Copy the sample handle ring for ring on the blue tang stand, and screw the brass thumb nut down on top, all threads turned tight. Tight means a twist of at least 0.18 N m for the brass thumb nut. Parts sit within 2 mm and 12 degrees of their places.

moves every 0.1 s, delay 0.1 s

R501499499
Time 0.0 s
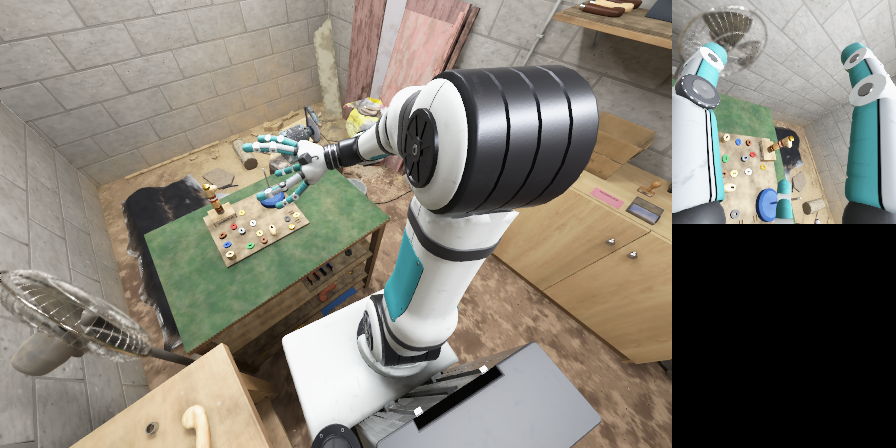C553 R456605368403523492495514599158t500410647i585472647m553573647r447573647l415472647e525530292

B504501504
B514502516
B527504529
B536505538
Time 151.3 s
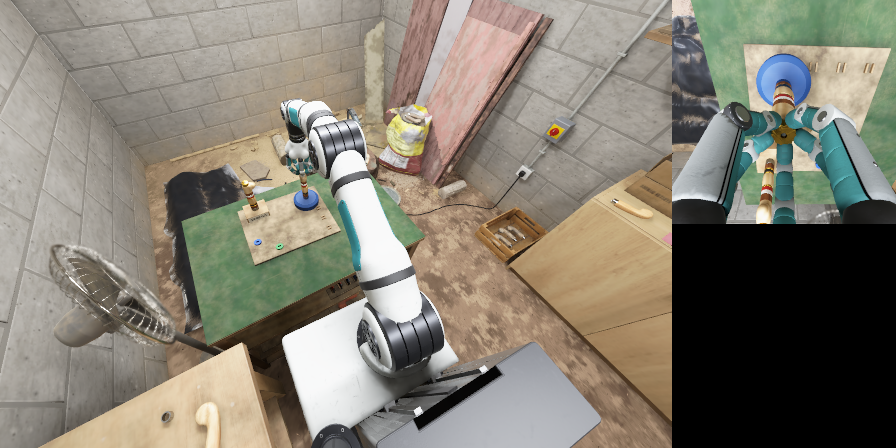C553 R464672444500600500446500416020t500482645i517493646m511514645r490515646l482495645e499578353

R501498499500552500500
R501498499500553500500r505491494
R501498500500553500500l509502495
R501498500500552500500
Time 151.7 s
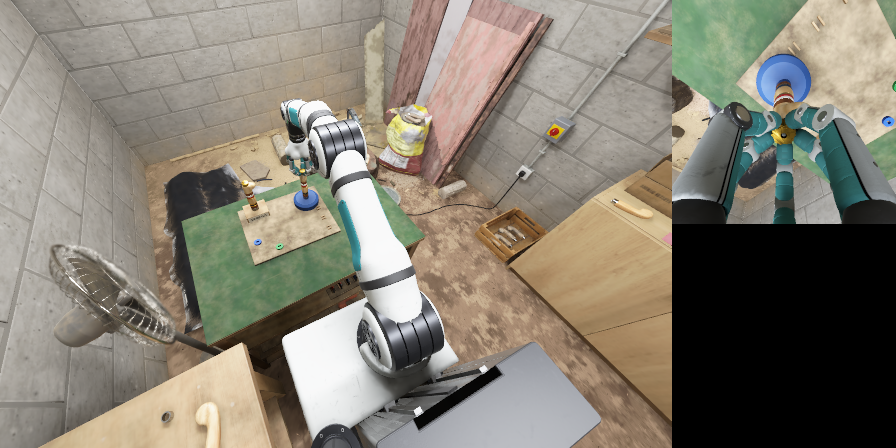C553 R464672444500600500402500480020t500482645i516493646m511514645r490515645l482495645e499578353

R501498499500552500500
R501498499500552500500
R501497500500552500500i491506494r504491495
R501497500500552500500
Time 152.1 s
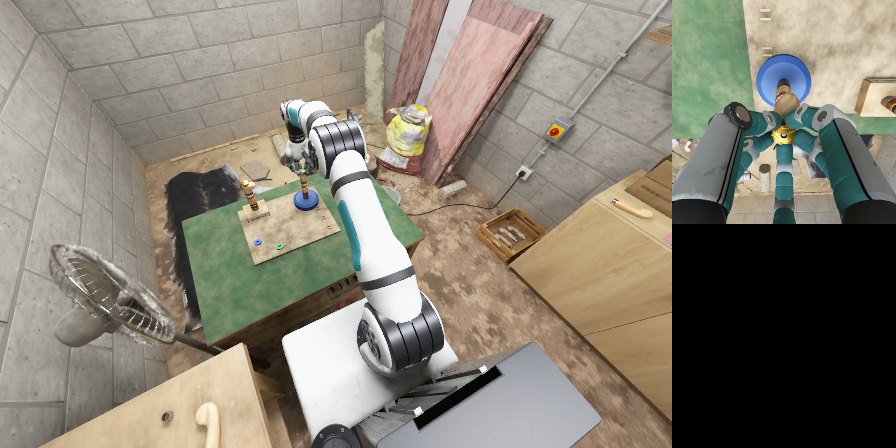C553 R464672444500600500417500556020t500482645i516493646m511514645r490515645l483494645e499578353

R502498499500553500500
R502498499500553500500
R502497499500552500500
R502497499500552500500
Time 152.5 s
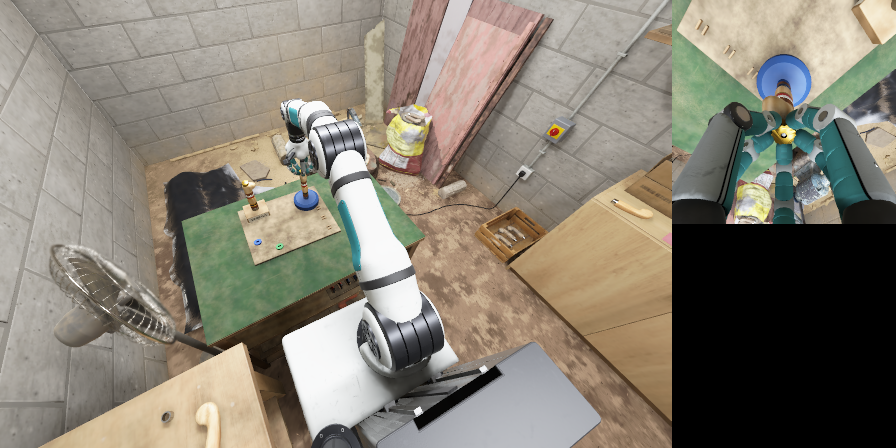C553 R464672444500600500482500598020t500482645i517494646m510514645r489515645l483494645e499578353

R502498499500552500500l508504495
R502498499500552500500
R502497499500552500500
R502497499500552500500
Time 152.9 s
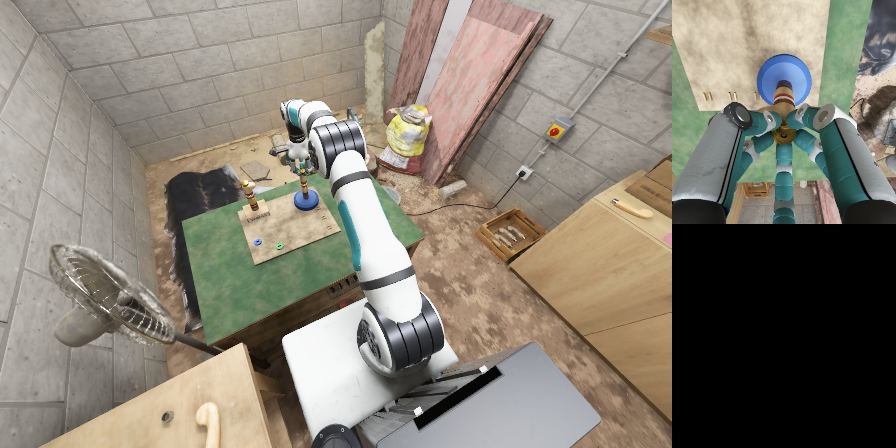C553 R464672444500600500557501582020t500482645i517494646m511514645r489515645l482494645e499578353

R502497499500553500500
R502497499500553500500
R502497499500552500500
R501497499500552500500
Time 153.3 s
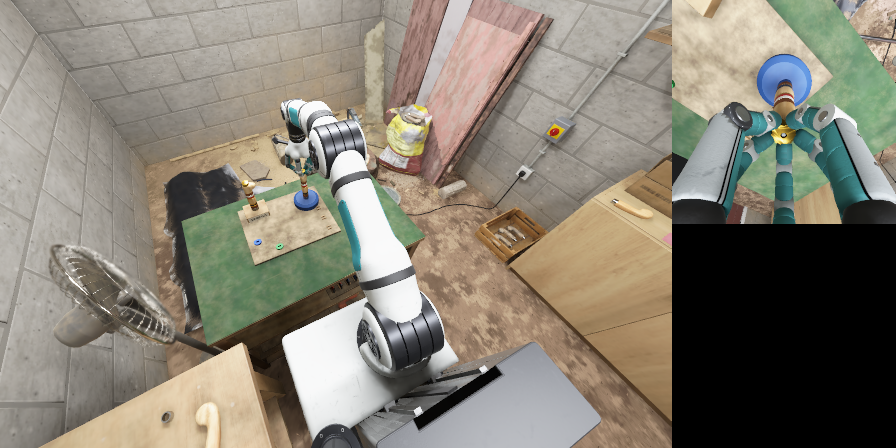C553 R464672444500600499599501516020t500482645i517494646m511514645r489515645l482494645e499578353

R501497499500552499500
R501497499500552499500t500504498i494503497m496495497r503494497l505502498
R501497499501552500500t500501499i499501499m499499499r501499499l501501499
R501497499501547500500t500499500i501500500m501500500r500501500l499500500
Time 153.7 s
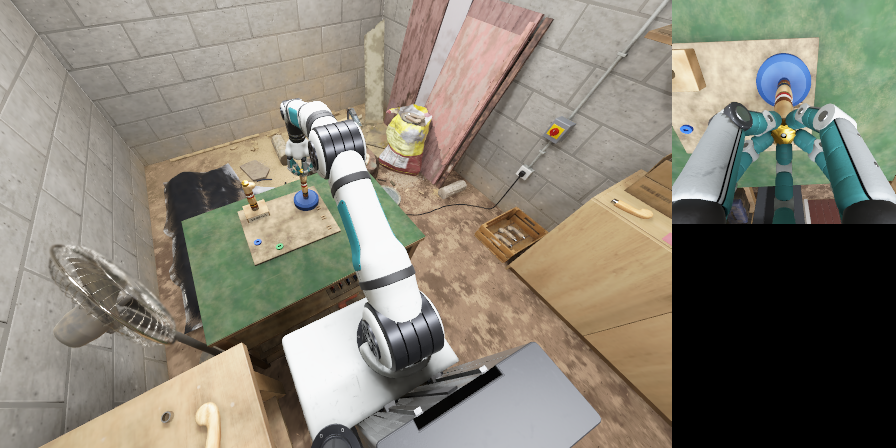C553 R464672444500600500581500441020t500482646i517494646m510515645r489515646l482494646e499578353

R501498499500528500500i501500500m501500500
R501499499500510500500t500499500i501500500m500501500r499500500
Rt500499500i501500500m500501500l499499500
Rt500498500i502500500m500502500r498500500l498499500
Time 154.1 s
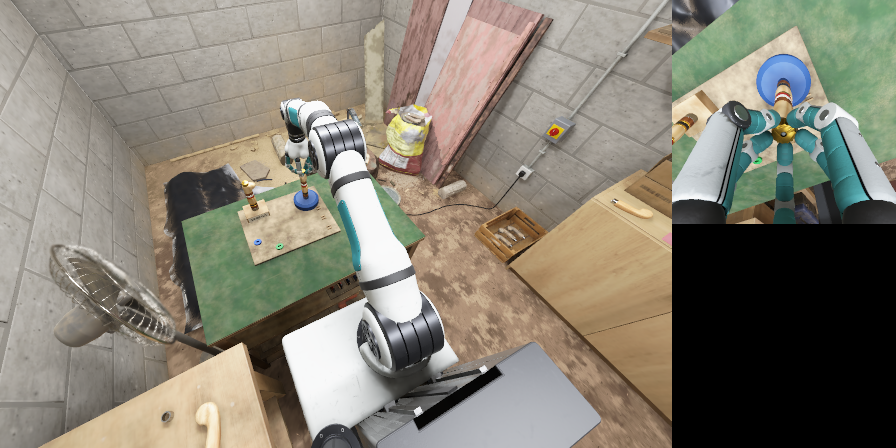C553 R464672445500600500555500416024t500480646i518493646m512516646r489517646l481494646e499578354

Rt500499500r499500499
Rl500499500
Rt500499500i501499500
R501500498m501500500r500501500
Rt500498500i502499500m501501500r499501501l499500500
Rm501502501r499502502l498500501
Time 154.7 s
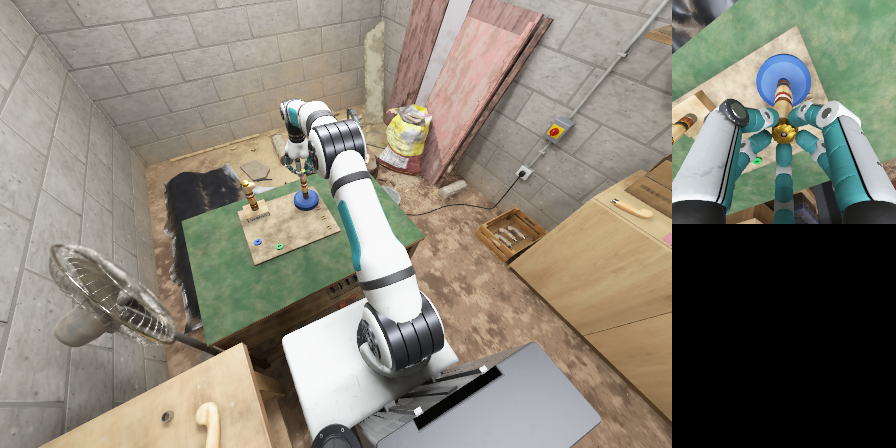C553 R464672444500600500555500416027t500478646i520493646m512517646r488517645l480493646e499578353

Rt500499501i502500501m501502501r499502501
hold
R501499499500486500500
R501499499500464500500
R501499499500452500500
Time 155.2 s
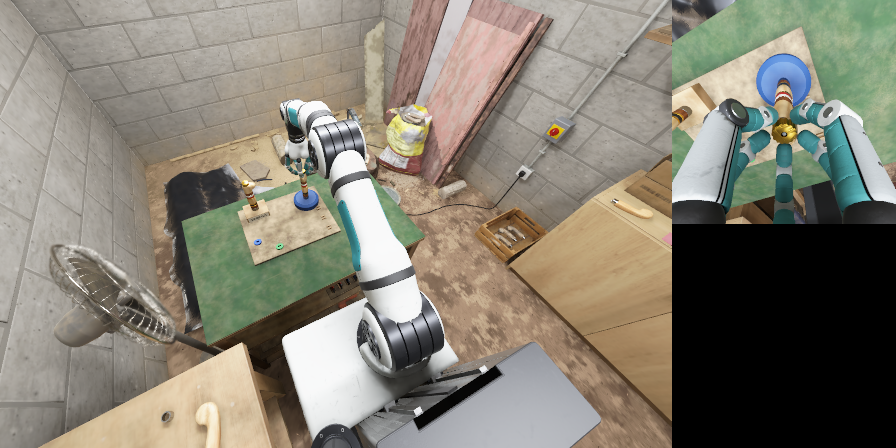C553 R464672444500600500568500426030t500477647i523493647m513519646r486519646l478493646e499578353

R502498499500449500500
R502498499500448500500
R501499500500447500500
R501499500499447500500
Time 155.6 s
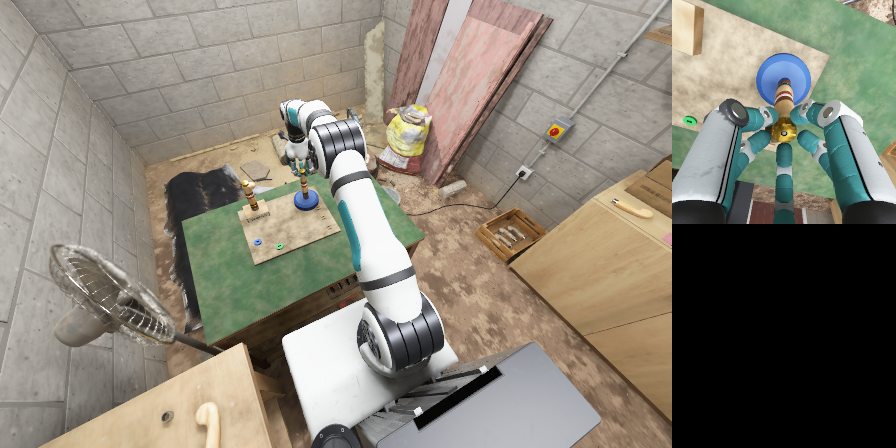C553 R464672444500600500600500496030t500477647i523493647m513519646r486519646l478493646e499577353

R501499499499448500500
R501499499500448501500
R501499499500448501500
R502499499500448500500
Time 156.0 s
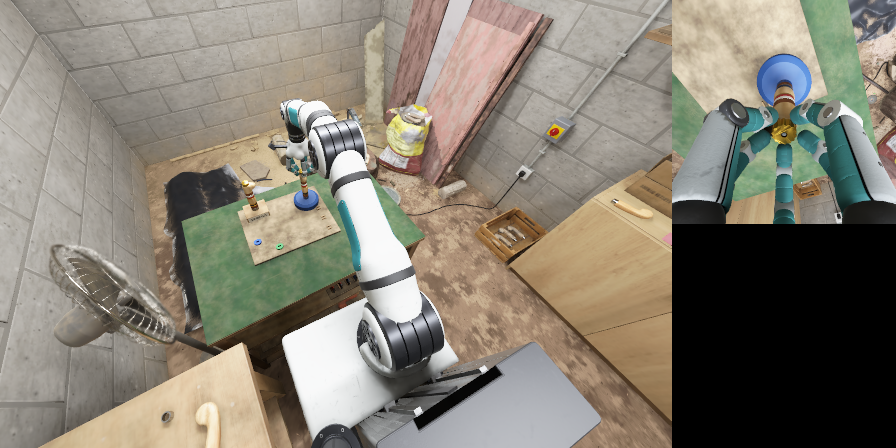C553 R464672444500600500573500569030t500477647i523493647m513519646r486519646l478493646e499578353

R501499499500448500500
R501499499500448500500
R501499499500448500500
R501499499500448500500
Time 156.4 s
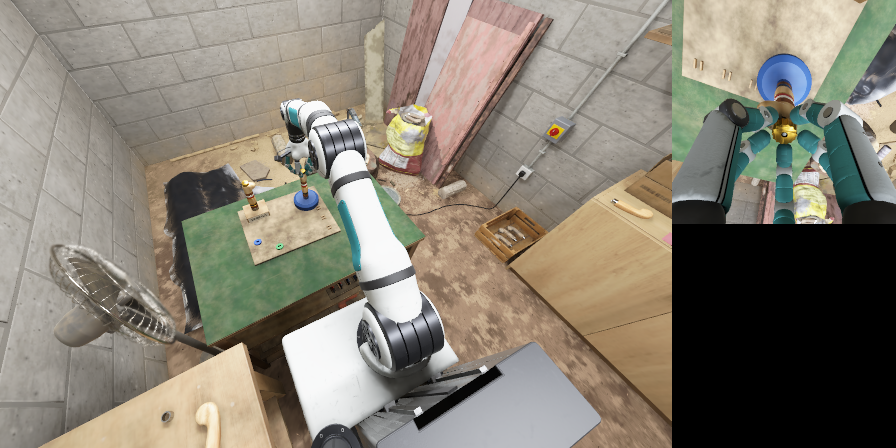C553 R464672444500600500502500600030t500477647i523493647m513519646r486519646l478493646e499578353

R501499499500448500500
R501499499500448500500
R501499499500448500500
R501499499500447500500
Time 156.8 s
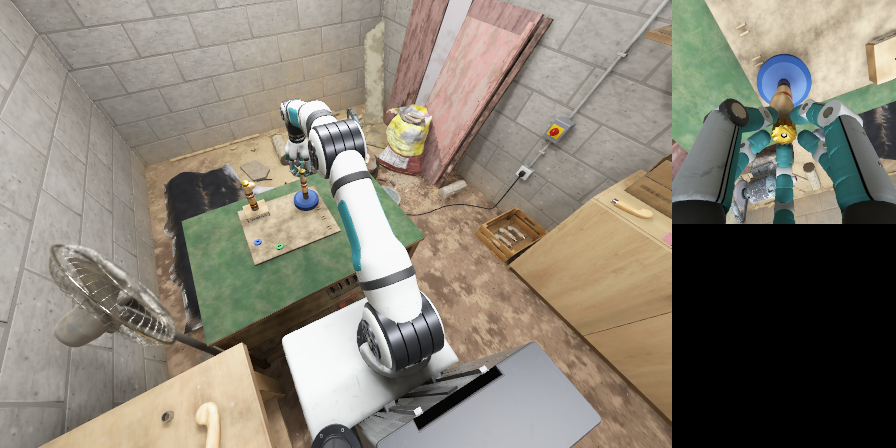C553 R464672444500600500430500572030t500477647i523493647m513519646r486519646l478493646e499578353

R501499499500447500500
R501499500500448500500
R501499500500448500500
R501499499500448500500
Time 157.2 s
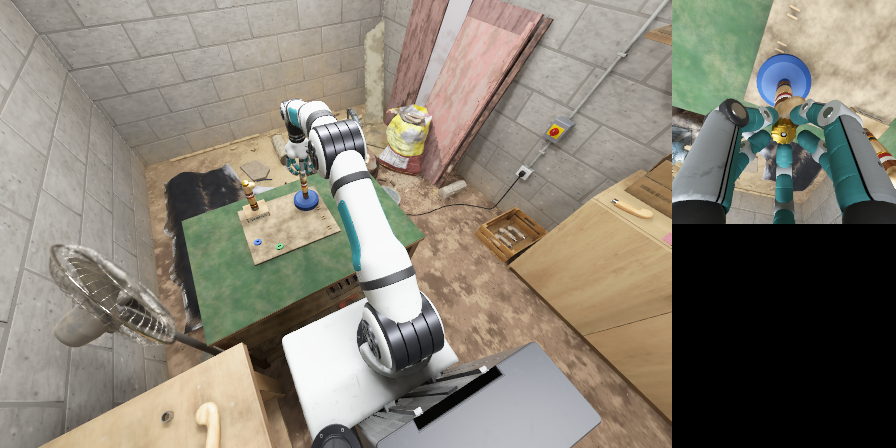C553 R464672444500600500400500500030t500477647i523493647m513519646r486519646l478493646e499578353

R501499499500448500500
R501499499500448500500
R501499499500448500500
R501498499500448500500
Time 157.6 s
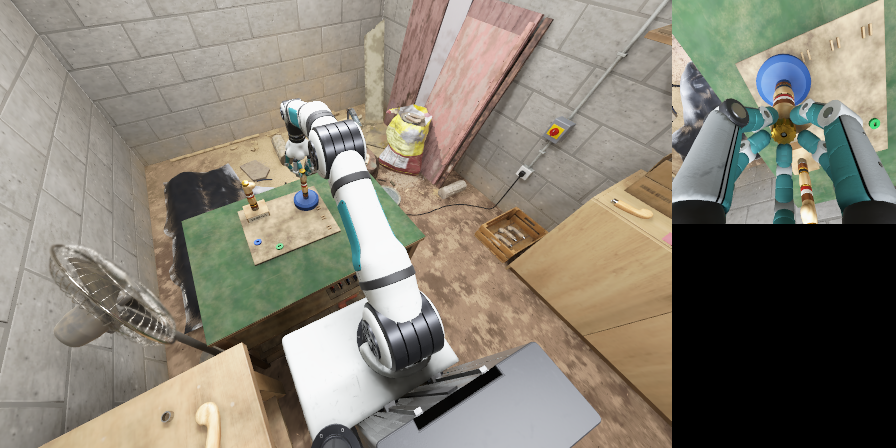C553 R464672444500600500430500428030t500477647i523493647m513519646r486519646l478493646e499578354

R501498499500448500500t500503500i497501500m499498500r501498500l502501500
R501499499500448501500t500505500i495502500m497496500r502496500l504501500
R502499499500454501500t500505500i495502500
R502499499500474500500t500504500i495501500m497496500r503496500l504501500
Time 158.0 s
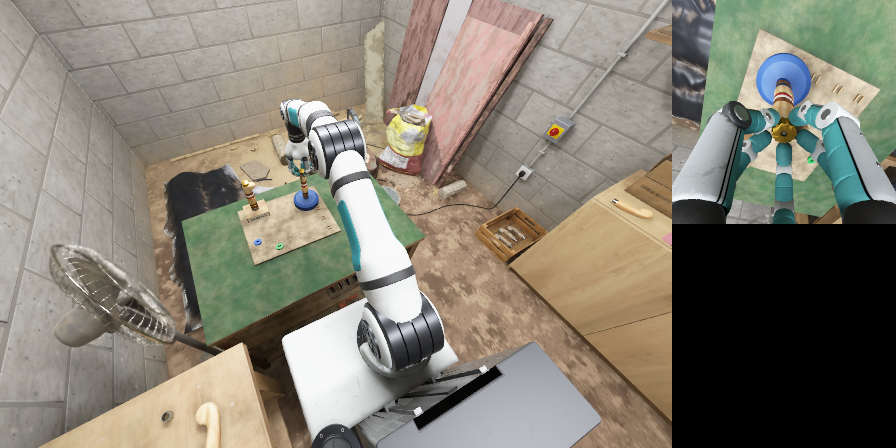C553 R464672444500600500501500400025t500480647i520494647m512517647r487517646l480494647e499578354

R501499499500499500500t500503498i497501498m499498498r501498498l502501498
R501499499500526500500t500506496i493502495m496495496r504495496l507503496
R501499499500545500500t500507496i491503494m495493495r505494495l508503495
R501499499501552500500m495494496
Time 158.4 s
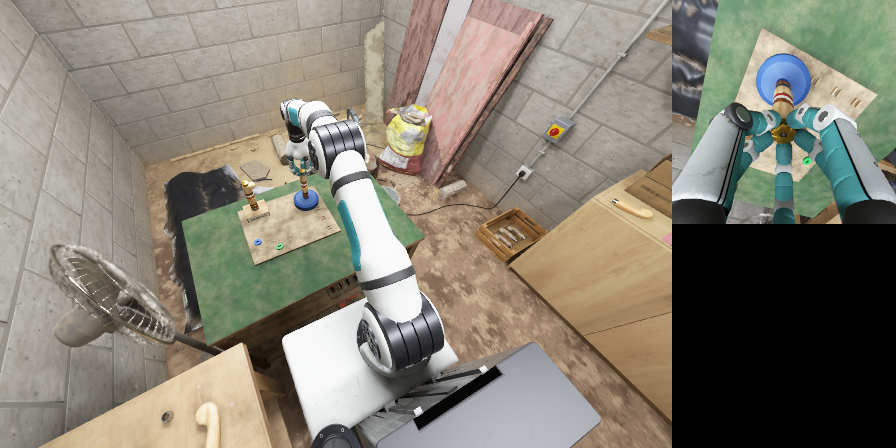C553 R464672444500600499488499401021t500481646i517494646m511515646r489516645l482495646e499578353

R501498499501553500500t500507497m494493496r504493496l509502496
R501498499500552500500t500507496i491503495m493493495r505491495l510502495
R501498499500552500500t500508496i491504495
R501498499500553500500
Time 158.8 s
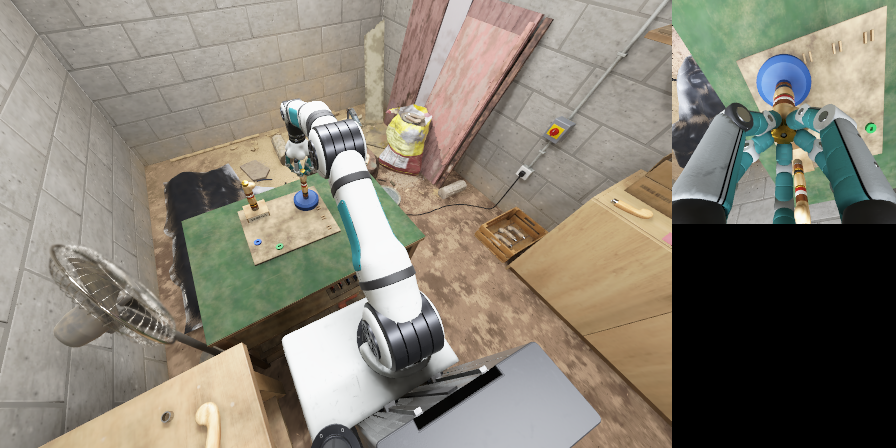C553 R464672444500600500421500439020t500482646i517494646m511514645r489515645l482495645e499578353

R501498499500553500500
R501498499500553500500l510502495
R501498499500553500500
R501498499500553500500
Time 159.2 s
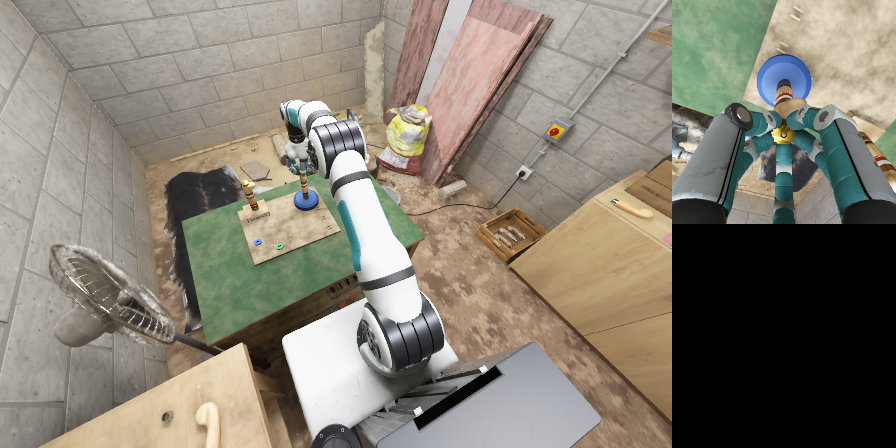C553 R464672444500600500401500515020t500482646i517495645m510514645r489515645l483495645e499578353

R501498499500553500500
R501498499500552500500
R501498499500552500500
R502498499501553500500
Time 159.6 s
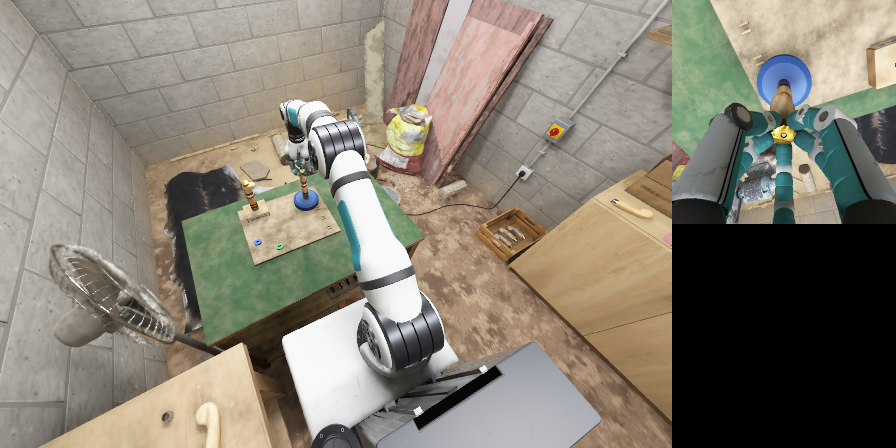C553 R464672444500600500442501581020t500482646i517495645m511514645r489515645l483495645e499578353

R502498499501553500500
R501498499500553501500
R501498499500553501500
R501498499500553500500
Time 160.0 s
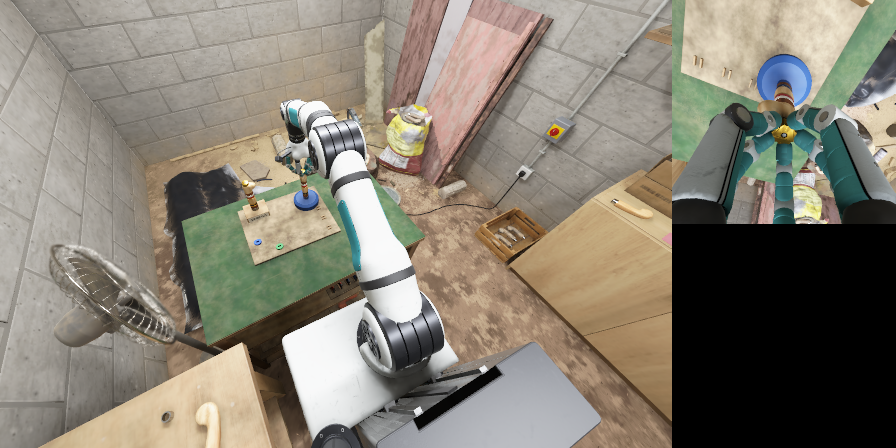C553 R464672444500600500518500598020t500482646i517495646m511515646r489515645l483495645e499578353

R501498499500550500500
R502498499501543500500t500507497i492503496r504492496l509500496
R502498499501536500500t500505498i495503498m493497497r501494498l507498497
R501498499500533500500i495504498l507498497
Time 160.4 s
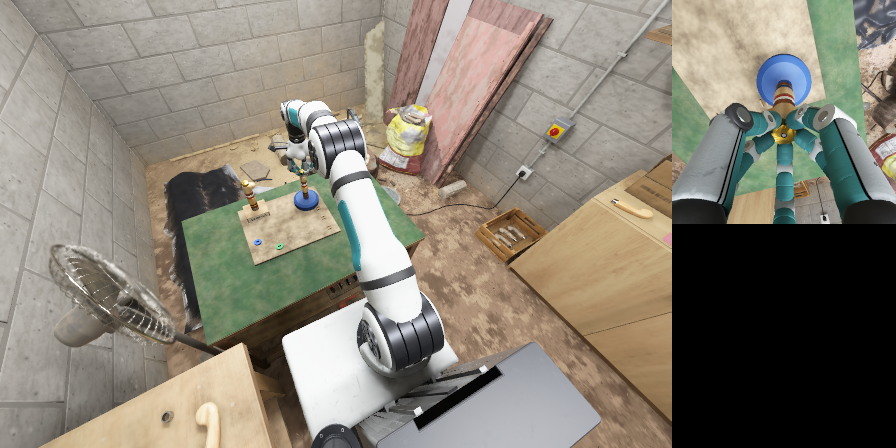C553 R464672444500600500578500563020t500482646i517494646m512514646r490516645l483495645e499578353

R501498499500533500500t500505497i495505497m492497496r501493497l508498497
R501498499500533500500t500506497i493506496m490496495r502492496l509498496
R501498499500533500500i494506496m492495495
R502499499500533500500m493494495l508501496
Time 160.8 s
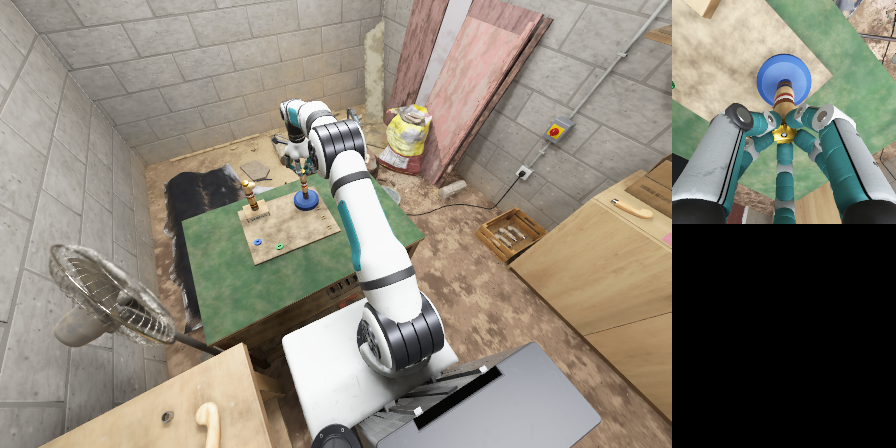C553 R464672444500600500598500518020t500482646i517493646m510515646r490516645l483493645e499578353

R502498499500533500500t500506497i493508495m492493495r502490496l509502496
R501498499500533500500t500507496i492508494r502489495l509503495
R501499499500533500500r503490495l509502495
R501499499500533500500i492505495m489495495r504491495l511499495
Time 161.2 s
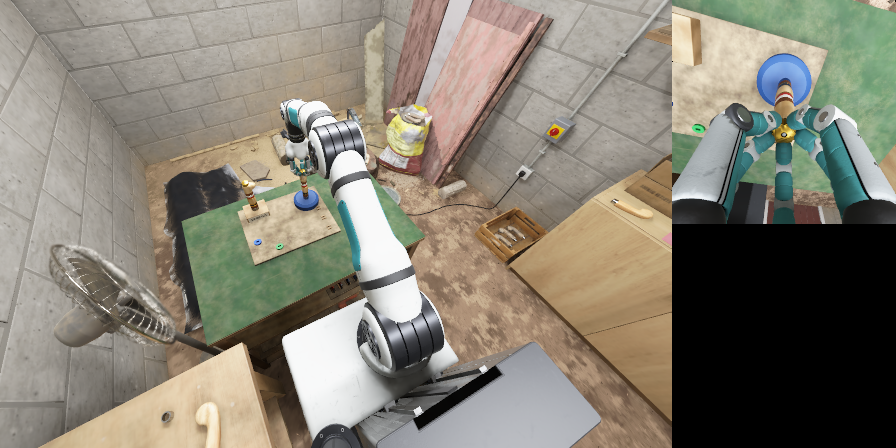C553 R464672444500600500595500469020t500483646i517495646m512513645r489515645l482496645e499578353

R501498499501529500500l511497495
R501498498501517500500
Ri493509495m489494494r502490495
hold
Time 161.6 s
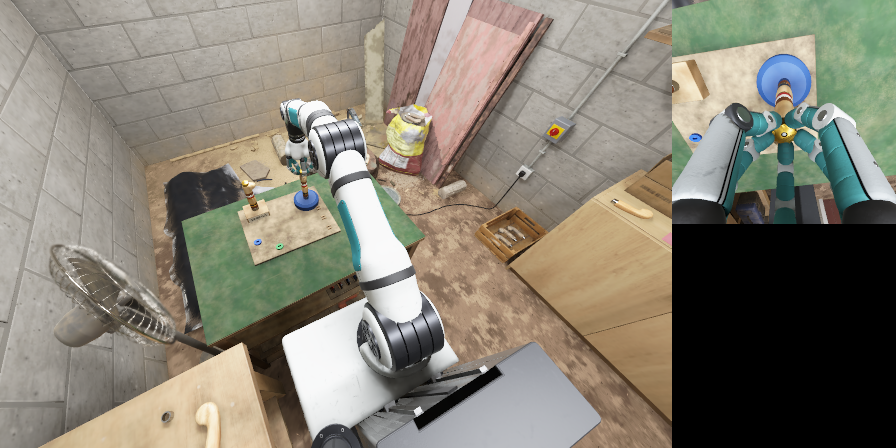C553 R464672444500600500580500440020t500483646i516493646m511515646r491516645l484493645e499578353

hold
Rt500504498i495505497m494495496r501493497l506501497
Rt500501499i499501499m499499499r500498499l501500499
Rt500499500i501500500m501500500r500501500l499500500
Rm500501500r499501500
Rt500499500i501501500m500501500l499500500
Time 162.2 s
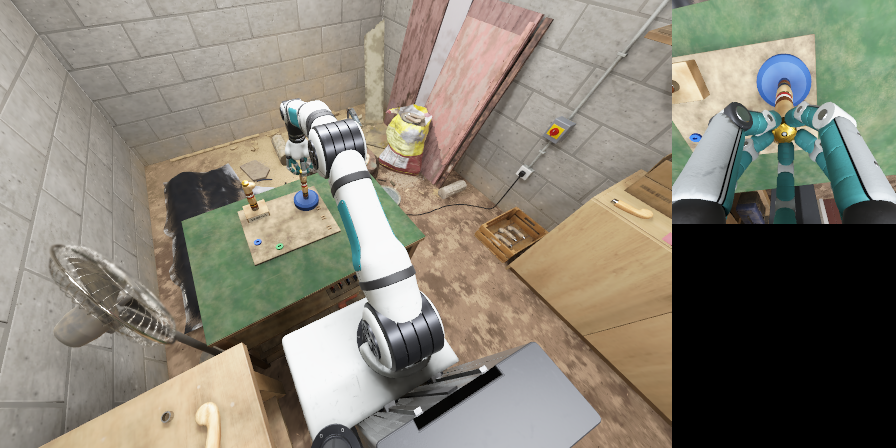C553 R464672444500600500580500440022t500481646i518492646m512516646r491517645l483493645e499578353

Rr499501500l499500500
Rt500496500i503500500m502503500r498503500l496499500
Rt500493500i508499500m504506500r495505501l493498501
Rt500493500i508499500r495504501l493499501
Rr496503501l494499501
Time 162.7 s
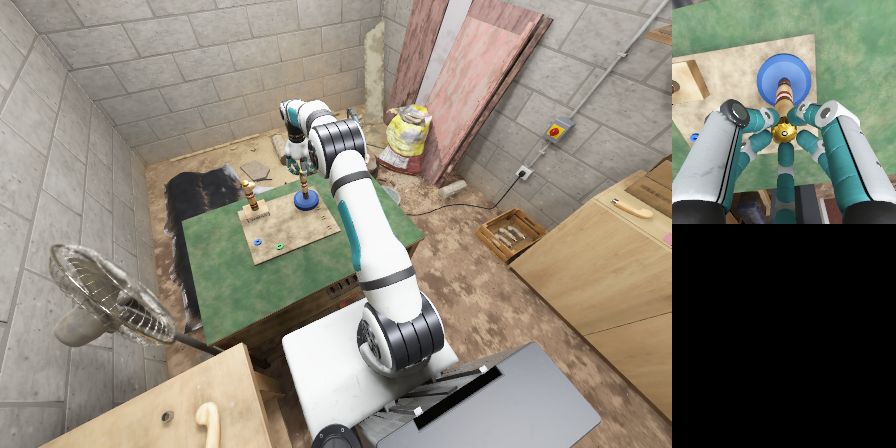C553 R464672444500600500580500440029t500477646i521492646m513519646r489519645l480492645e499578353

Rr497501501
Ri501500500r498501500l498500500
R502496500t500497500i502500500m502502500r497503500l497500500
R502486500t500493500i505499500m504505500r496505500l494499500
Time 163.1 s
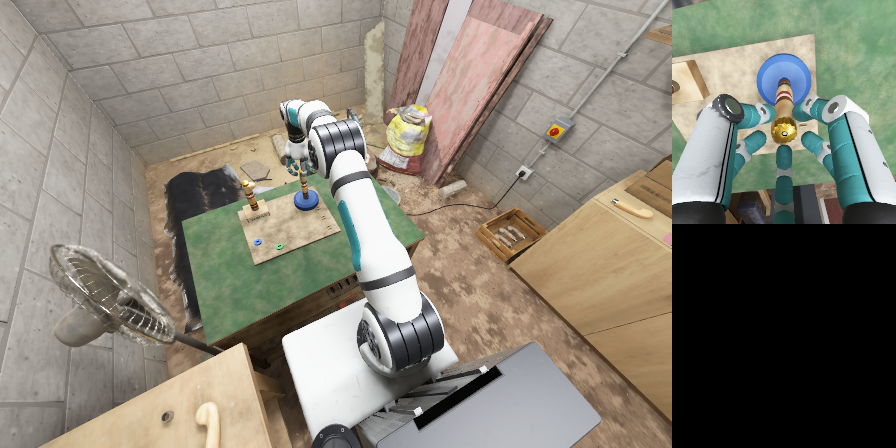C553 R464672444500600500580500440038t500473646i527491646m516522646r484522647l474491646e499578353

R502479500501500501500t500490500i509498500m506508500r494508500l491497500
R505483502506501503500l492497500
R509490504512502505500
R512494503515502505500
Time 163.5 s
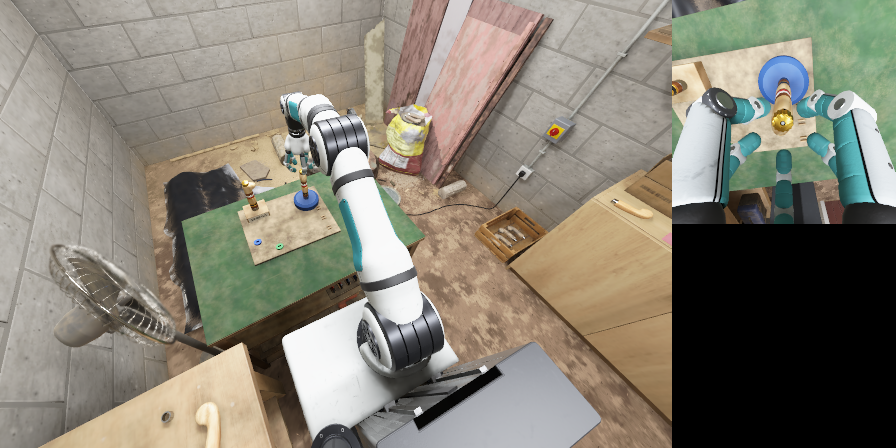C553 R464666445498600504579504439055t500464646i534489646m521529646r479529646l466489646e500573351

R514495501515502505500
R515495498516502506500
R516494495516502506500
R517492491516502506500
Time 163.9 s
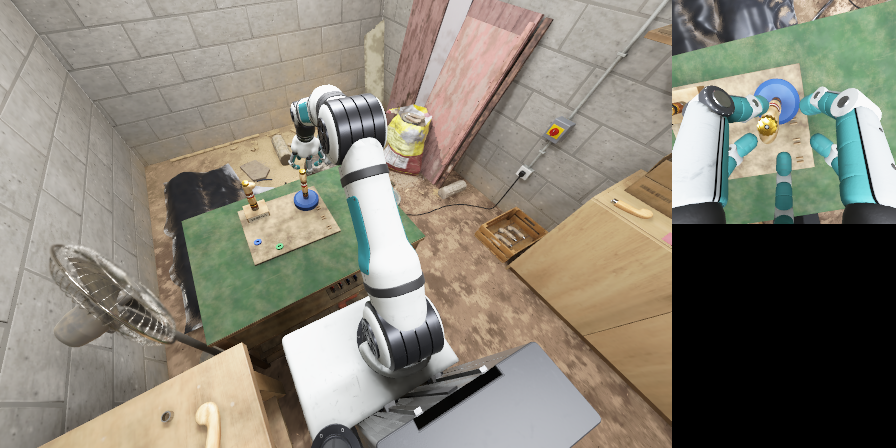C553 R470664447491596527576524440059t500462646i536489646m522530646r478531646l464488646e505559343

R518491489516502505500
R519490485516502505500
R519489481516502505500
R520487477516502505500
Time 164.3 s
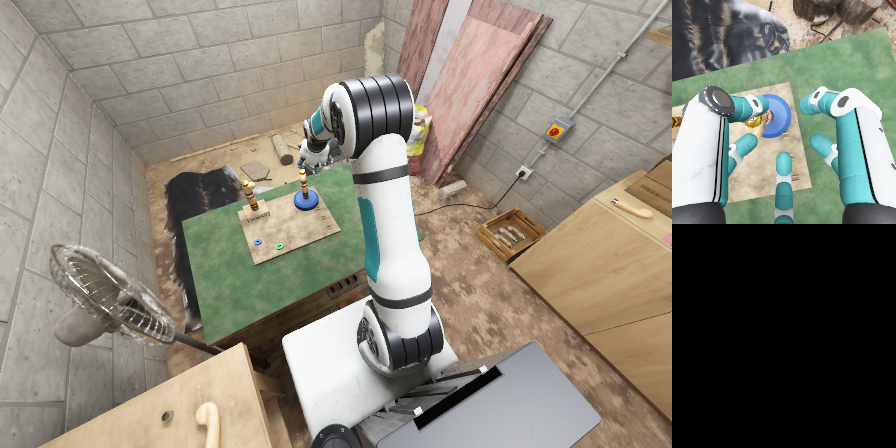C553 R477660443485585550572544446059t500462646i536489646m522531646r478531646l464488646e511548332

R521487475516502505500
R521486473516502504500
R519487473514502504500
R516489477511501503500
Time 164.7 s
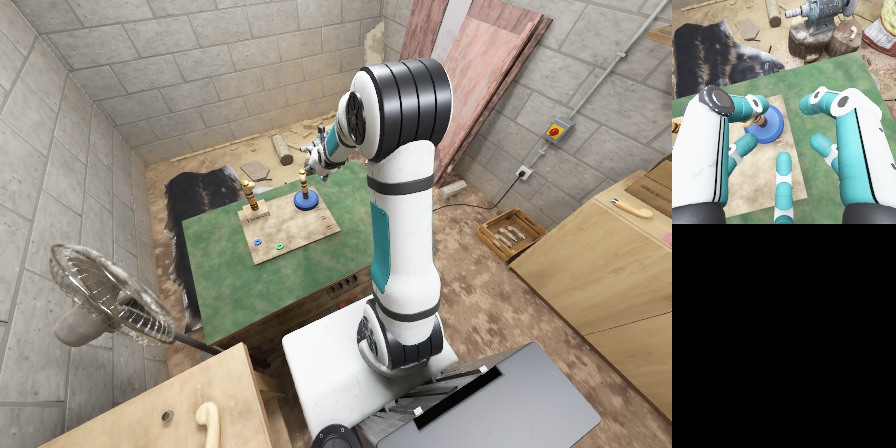C553 R485654433481569570567561457059t500462646i536489646m522531646r478531646l464488646e516539319

R512493483508501502500
R506497492
R502499498
hold
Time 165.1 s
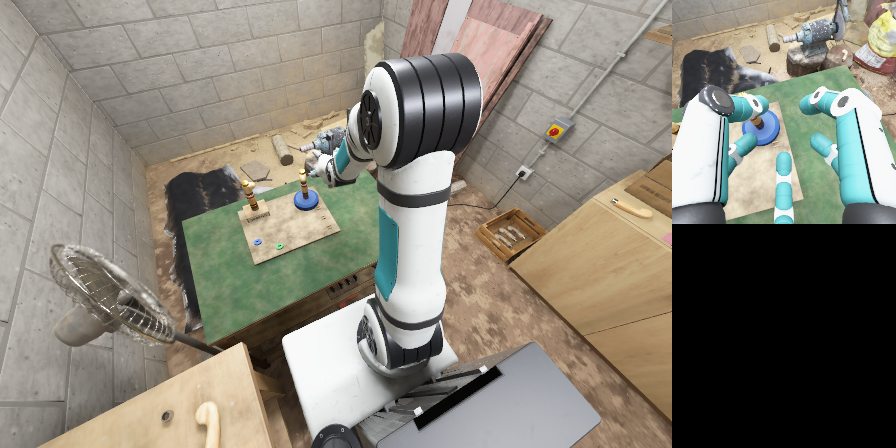C553 R490651426480560578564568464059t500462646i536489646m522531646r478531646l464488646e518536313

hold
hold
hold
hold
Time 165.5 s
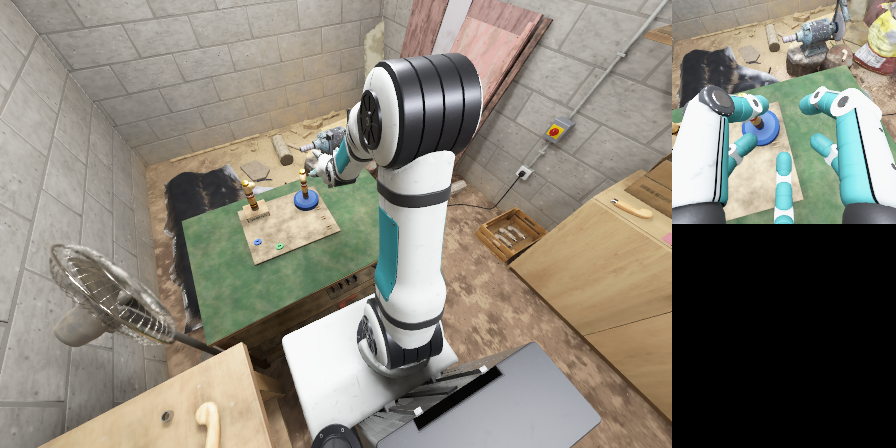C553 R490651426480560578564568464059t500462646i536489646m522531646r478531646l464488646e518536313

hold
hold
hold
hold
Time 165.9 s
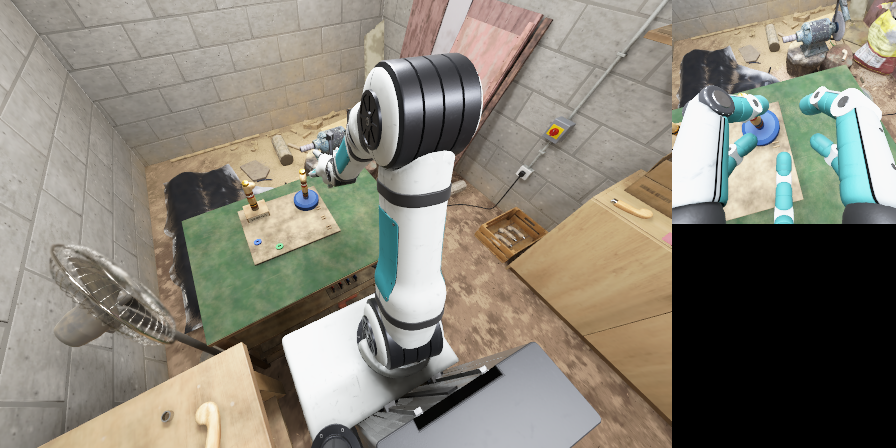C553 R490651426480560578564568464059t500462646i536489646m522531646r478531646l464488646e518536313

hold
hold
hold
hold
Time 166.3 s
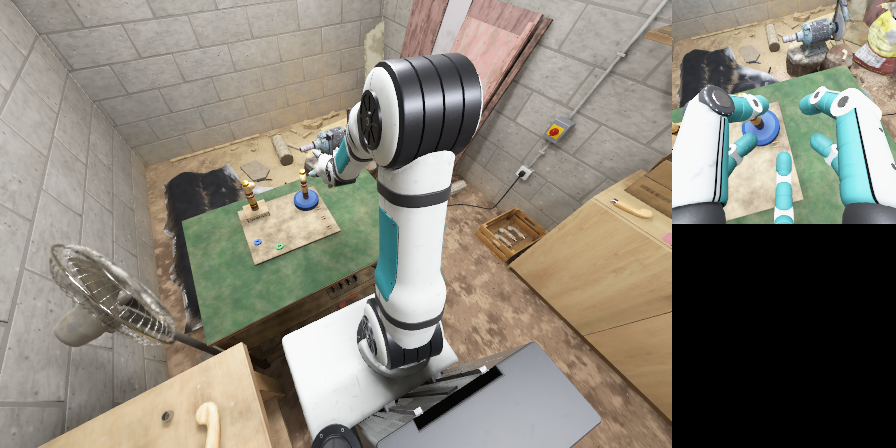C553 R490651426480560578564568464059t500462646i536489646m522531646r478531646l464488646e518536313

done
